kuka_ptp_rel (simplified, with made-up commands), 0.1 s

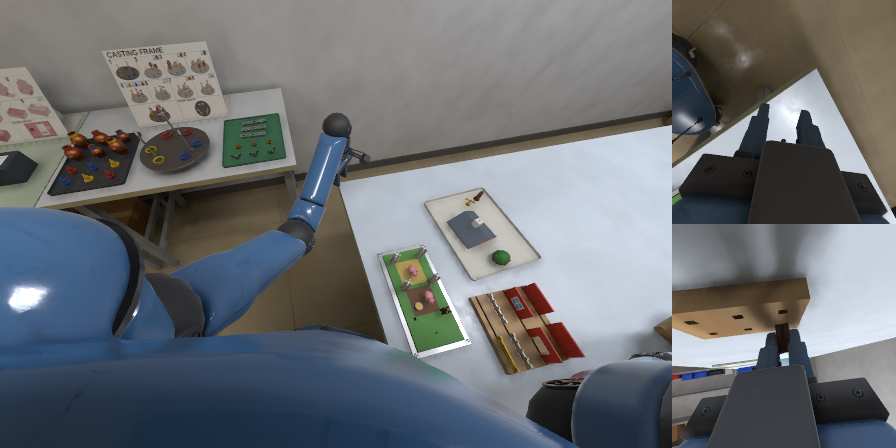R joints 70 53 30 26 -43 142, 401 -918 47, 50 -51 -70, 71 70 0, 15. L joints -8 39 81 0 -113 79, 653 130 112, 12 -2 -99, 94 -33 12, 36. Torso joints 550. Base. Camera 98 15 711, 51 12 -85, 23 -97 0

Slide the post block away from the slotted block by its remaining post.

R: PTP_REL {A1 0.00, A2 0.09, A3 -0.21, A4 0.05, A5 0.11, A6 -0.07}
R: GRIP(0.3)
